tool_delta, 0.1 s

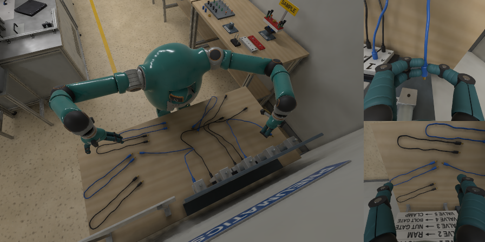R -337 719 252, 0 100 0, 92 0 40, 126, tips 0 -75 146, 12 74 147, -12 74 147. L 479 803 359, 10 98 -14, 80 0 60, 5, tips 0 13 130, 12 -8 130, -12 -11 131. Base. Camera 974, 2 88 47, 100 -2 0

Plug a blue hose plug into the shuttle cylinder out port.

R500500500 L529455474501501511495t500485490i500510494m500513492
